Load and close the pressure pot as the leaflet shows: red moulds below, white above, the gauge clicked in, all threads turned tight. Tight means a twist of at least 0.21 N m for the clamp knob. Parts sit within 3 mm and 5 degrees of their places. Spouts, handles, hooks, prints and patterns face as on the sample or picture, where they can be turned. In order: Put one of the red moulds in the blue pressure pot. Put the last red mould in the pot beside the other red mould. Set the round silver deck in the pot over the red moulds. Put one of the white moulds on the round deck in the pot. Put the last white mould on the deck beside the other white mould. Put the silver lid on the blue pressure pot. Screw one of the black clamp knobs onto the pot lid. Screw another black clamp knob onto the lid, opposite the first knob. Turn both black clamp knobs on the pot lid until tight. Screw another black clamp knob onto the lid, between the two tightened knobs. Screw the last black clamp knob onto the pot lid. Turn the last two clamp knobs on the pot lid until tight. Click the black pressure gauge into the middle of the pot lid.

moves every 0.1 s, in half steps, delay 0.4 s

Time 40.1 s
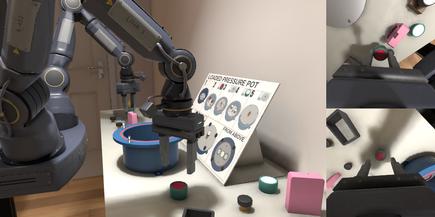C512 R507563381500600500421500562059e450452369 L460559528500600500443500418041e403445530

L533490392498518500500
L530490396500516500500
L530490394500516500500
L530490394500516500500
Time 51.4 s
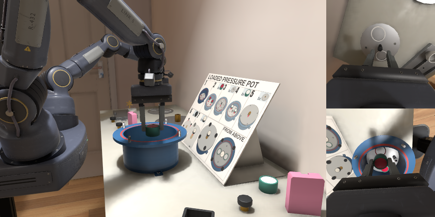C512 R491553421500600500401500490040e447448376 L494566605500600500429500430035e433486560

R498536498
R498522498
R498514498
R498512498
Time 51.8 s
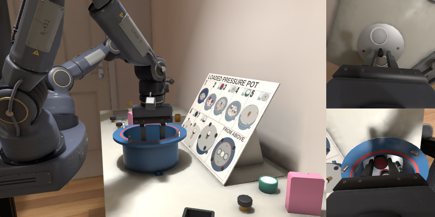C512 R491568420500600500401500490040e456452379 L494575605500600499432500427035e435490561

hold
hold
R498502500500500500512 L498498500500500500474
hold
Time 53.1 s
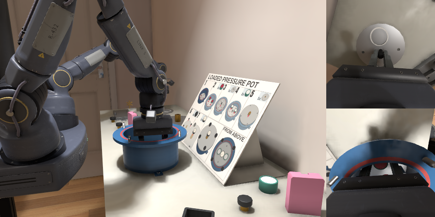C512 R491575420500600500401500490052e461455382 L494576605500600499432500427016e435491561

R498474498 L498472498500502500500
R498450498 L499446487500506500500
R498430498 L499428475502510500500
R498406498 L497420446502512500500
R504398493502500500500 L496428420500512500500
R526412473506502501500 L494446399500512500500
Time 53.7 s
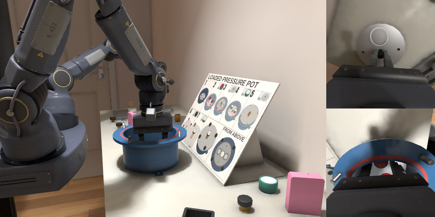C512 R491573421501600500401501490052e459454381 L494574605500600499431500427016e435489561

R549440449508502502500 L494464391500512500500e470440467
R570470431508502502500 L495474385500512500500
R575496424508504502500 L495478387498512500500
R580510421510504502500 L496478383498512500500
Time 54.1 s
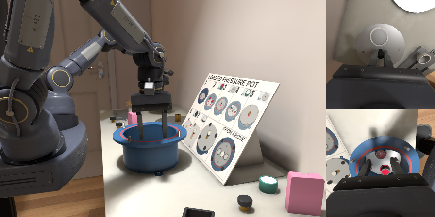C512 R492555420501600500401501490056e447448376 L494560595500600500426500433016e431477555

R580518421510504500500 L496480383500512500500
R577518422508502500500 L495480385500512500500
R577518422508502500500 L493480384500512500500
R577518426508504500500 L495480389500510500500
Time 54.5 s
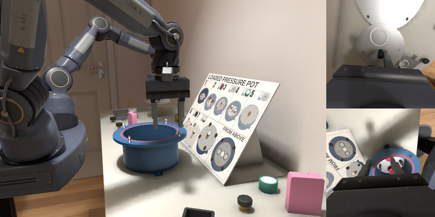C512 R504547408500600506400500492056e445449371 L493554572500600500420500440016e425465548

R580518429509504498500 L495480387498510500500
R586518438509504498500 L495480389498512502500
R596518450508504500500 L493482386500512502500
R601520476508502500500 L495482387500512500500
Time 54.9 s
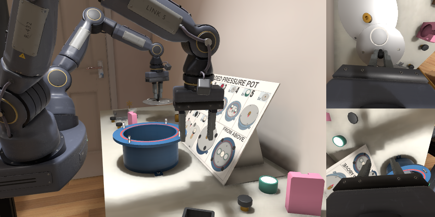C512 R521551392499599513400500494056e455456367 L492551548500600500415501447016e422457541

R602520501508502500500 L495482387498512500500
R588524518509504498500 L495480389498512500500
R573528523509504498500 L495480387500512500500
R544526515509504498500 L494480389500512500500
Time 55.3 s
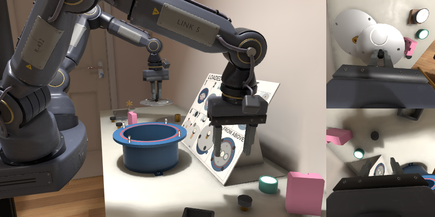C512 R540555378499598520400500496056e467468363 L492547524500600500411500454016e422453534

R518522510508504500500 L493482388500512500500
R504512503504502499500 L493480386498512500500
R500502502 L495480387498512500500
L495482387500512500500
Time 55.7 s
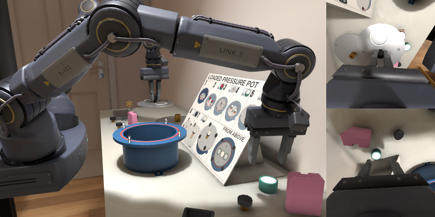C512 R559560380499597526400500498056e482487367 L491544500500600500408500462016e425451528

L495482387500512500500
L493482386500512500500
L494482389498510500500e540514445
L494488389498512500500e541518439
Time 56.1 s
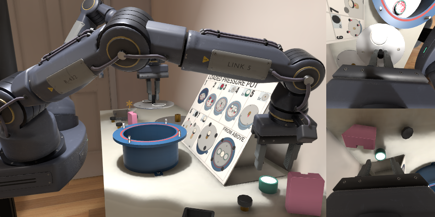C512 R561564381500596530400500500056e484491367 L490540477500600500405500470016e431451520

L494496392498512500500e540520435
L493514407500512498500e535524438
L494528431500512498500e531524449
L496534460498512500500
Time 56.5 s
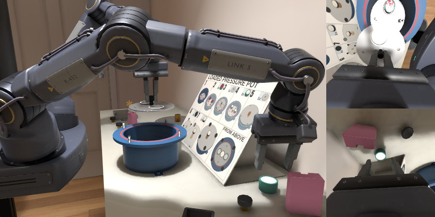C512 R561564381500596529400500500056e484491367 L489537453500600500403500478016e439453508

L499526485498510500500
L498514500
L497504504500502500500
hold
